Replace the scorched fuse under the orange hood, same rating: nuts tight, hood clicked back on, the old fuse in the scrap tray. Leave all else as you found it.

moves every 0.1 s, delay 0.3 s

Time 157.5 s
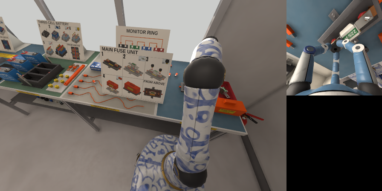C553 R577621372500600500501500400020t500484646i520502646m489514645e539547300

R500498498500512500500t501518490i469505485m513473486
R500498498500512500500t501518490i469506485m512472486
R500499499500498500500t501518490i468507485m512471485
Rt501518490i468508485m511470485
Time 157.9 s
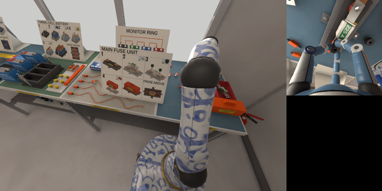C553 R577621372500600500474500403019t500485646i519500645m490516645e538548301

hold
Rt501518490i468508485m512469484
Rt501518490m512468484
Rt501514492i474506489m510474488
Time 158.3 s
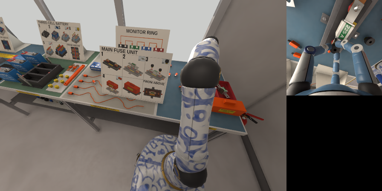C553 R577621372500600500474500403019t500485646i518501645m488515645e538548302

Rt500506498i491500497m506493497
Rt500499500i501500500m500501500
Rt500499500i501501500m499501500
Rt500499500i501502500m497500500
Rt500498500i501503500m497500500
Rt500495499i503505500m494501500
R500500500t500489500i507509501m490501501
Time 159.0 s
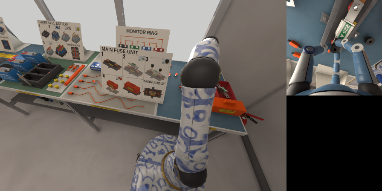C553 R577621372500600500474500404024t500482646i521500645m488517645e538548302

R500499500i505512501m491499501
R500493500500498500500t500494501i502509501m493498501
R500486500500493500500
R501483495500478500500i499502500m498499500
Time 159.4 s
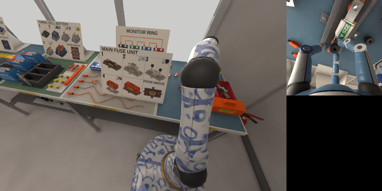C553 R577621372500600500473500404036t500474646i525507646m481517646e538548302

R503484489500463500500
R505489485499454500500m499499500
R504496484499449500500
R504500483499448501500
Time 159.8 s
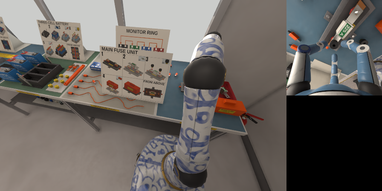C553 R578616370500600501497501400042t500471647i526514647m476515646e539546300

R505500482499448501500
R505499482499449500500
R505499482500449500500
R505500482499448500500
